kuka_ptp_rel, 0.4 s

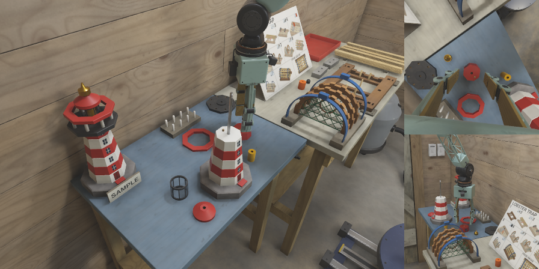R joints -26 54 90 0 36 -23, 807 378 75, 0 0 -100, -75 66 0, 82. Torso joints 179. Camera 375 1061 664, 52 -57 -64, -74 -67 0

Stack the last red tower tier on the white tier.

PTP_REL {A1 0.03, A2 0.42, A3 -0.06, A4 -0.01, A5 -0.33, A6 -0.01}
